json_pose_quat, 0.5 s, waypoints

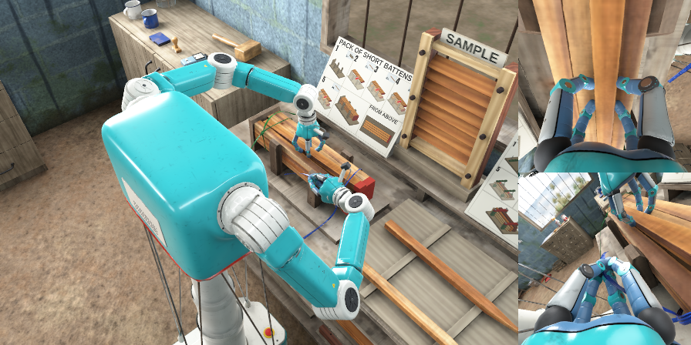R 400 -53 1017, 8 97 -24, 15 -25 -96, 0, tips 0 -4 125, 7 0 126, 0 4 127, -7 0 127. L 509 86 978, 1 -9 -100, -71 -71 6, 39, tips 0 28 122, 24 0 122, 0 -25 122, -27 0 122. Base. Camera -320 -792 2093, 40 58 -71, 79 -62 -6
{"right": {"position": [0.400, -0.053, 1.017], "rotation": [0.613, -0.785, -0.036, -0.079], "gripper": 0.000, "thumb": [0.000, -0.004, 0.125], "index": [0.007, 0.000, 0.126], "middle": [0.000, 0.004, 0.127], "ring": [-0.007, 0.000, 0.127]}, "left": {"position": [0.509, 0.086, 0.978], "rotation": [0.039, 0.923, -0.382, 0.021], "gripper": 0.039, "thumb": [0.000, 0.028, 0.122], "index": [0.024, 0.000, 0.122], "middle": [0.000, -0.025, 0.122], "ring": [-0.027, 0.000, 0.122]}, "base": [0.000, 0.000, 0.000]}

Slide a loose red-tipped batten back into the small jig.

{"right": {"thumb": [0.000, 0.015, 0.114], "index": [-0.018, 0.000, 0.107], "middle": [0.000, -0.024, 0.111], "ring": [0.020, 0.000, 0.109]}, "left": {"position": [0.508, 0.100, 0.978], "rotation": [0.040, 0.923, -0.382, 0.018], "gripper": 0.025, "thumb": [0.000, 0.005, 0.111], "index": [-0.009, -0.004, 0.102], "middle": [0.001, 0.009, 0.100], "ring": [0.009, -0.003, 0.099]}}
